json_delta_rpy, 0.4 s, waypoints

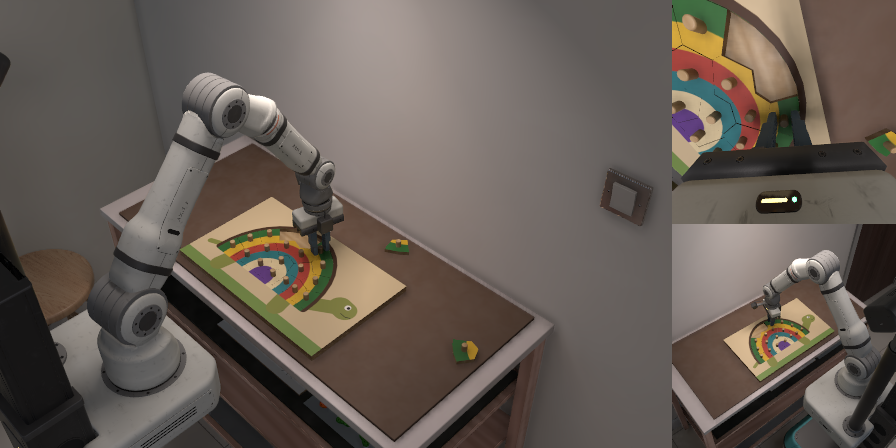R 571 41 838, 0 0 -100, 97 -26 0, 20. Base. Camera -346 -1012 2068, 52 57 -64, 72 -70 -3

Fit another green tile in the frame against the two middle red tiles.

{"arm": {"position": {"x": 0.1, "y": -0.6, "z": 9.1}, "rotation": {"roll": -0.2, "pitch": 0.0, "yaw": -0.1}, "grip": 0.19}, "base": {"forward": 0.1, "left": 0.0, "turn_left": 0.0}}
